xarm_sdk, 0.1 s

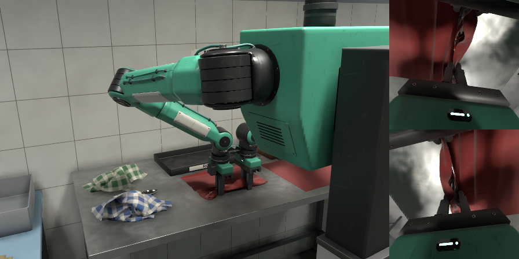R 417 -85 15, 2 0 -100, 100 -8 2, 23. L 428 32 14, 4 0 -100, -100 8 -4, 8. Base. Camera -508 642 567, 85 -46 -27, -48 -87 -3
right.set_servo_cartesian([417.3, -84.6, 14.7, 178.6, 0.1, 85.5])
right.set_gripper_position(180)
left.set_servo_cartesian([428.4, 31.9, 14.1, -177.9, -0.1, -94.5])
left.set_gripper_position(62)
base.move(0.0, 0.0, 0.0)

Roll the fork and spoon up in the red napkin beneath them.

right.set_servo_cartesian([419.0, -85.2, 14.3, 178.2, 0.4, 85.5])
right.set_gripper_position(157)
left.set_servo_cartesian([428.4, 32.2, 13.7, -178.0, -0.1, -94.8])
left.set_gripper_position(52)
